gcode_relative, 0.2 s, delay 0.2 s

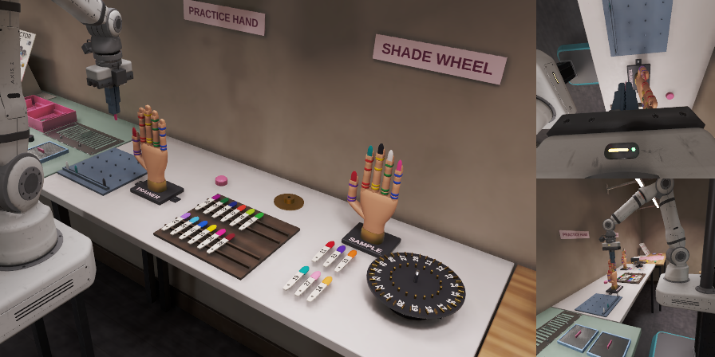R 450 149 1052, 0 0 -100, 100 1 0, 1. Base. Camera -358 -896 1558, 72 49 -49, 58 -82 4

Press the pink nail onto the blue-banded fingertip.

G91 G1 X18.9 Y-45.1 Z13.1 A0.0 B0.0 C0.0 S0.0
